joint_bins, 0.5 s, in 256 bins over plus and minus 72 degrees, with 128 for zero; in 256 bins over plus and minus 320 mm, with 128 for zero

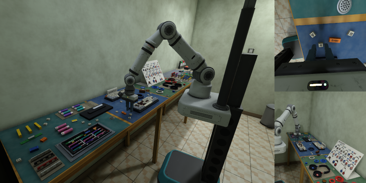R joints -36 43 107 0 30 -46, 476 306 51, -1 -1 -100, 99 -14 -1, 25. Torso joints 592. Base. Camera 35 1050 523, 43 -83 -36, -88 -47 3

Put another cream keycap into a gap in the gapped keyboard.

129 131 129 128 125 127 57 128 128 128 128
